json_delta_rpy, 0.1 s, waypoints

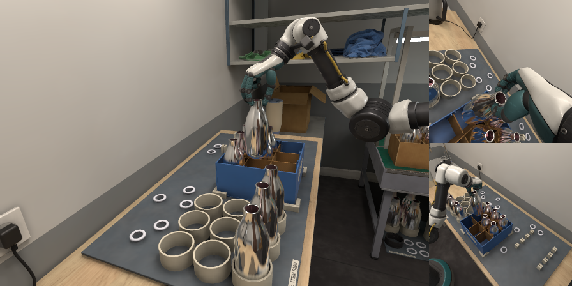R 561 -445 1242, 11 2 -99, 97 22 11, 27, tips 15 25 124, 24 66 125, 6 67 125, -10 43 56, -22 42 51. Base. Camera 607 330 1409, 11 -93 -36, -99 -9 -5

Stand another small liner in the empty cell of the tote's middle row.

{"arm": {"position": {"x": -2.3, "y": -6.8, "z": -4.0}, "rotation": {"roll": 0.1, "pitch": 0.1, "yaw": -0.1}, "grip": 0.12, "thumb": {"thumb_x": 1.0, "thumb_y": 18.6, "thumb_z": -4.9}, "index": {"index_x": -1.3, "index_y": -8.7, "index_z": -2.2}, "middle": {"middle_x": 0.7, "middle_y": -8.7, "middle_z": -3.0}, "ring": {"ring_x": -0.1, "ring_y": 0.3, "ring_z": -0.2}, "little": {"little_x": 0.5, "little_y": -0.4, "little_z": 0.4}}, "base": {"forward": 0.4, "left": 0.6, "turn_left": 0.0}}
